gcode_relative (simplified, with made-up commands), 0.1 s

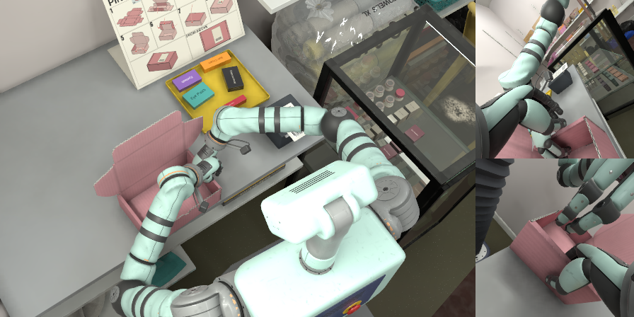R 468 0 880, 0 2 -100, -17 99 2, 3, tips 12 33 102, 13 49 104, 5 49 101. L 412 -4 965, 10 -24 -97, -38 89 -26, 6, tips 13 -29 104, 18 -48 105, 4 -47 105. Base. Camera -184 380 2340, 39 -30 -87, -50 -86 7

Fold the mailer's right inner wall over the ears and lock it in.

T1 G91 G1 X0.0 Y0.0 Z0.0 A0.0 B0.0 C0.0 S0.0
T2 G91 G1 X0.0 Y-0.2 Z-3.8 A0.0 B0.0 C0.0 S0.0
T2 M100 (thumb) 0.1 -1.2 0.0
T2 M100 (index) 0.0 1.4 0.0
T2 M100 (middle) 0.0 1.0 0.1
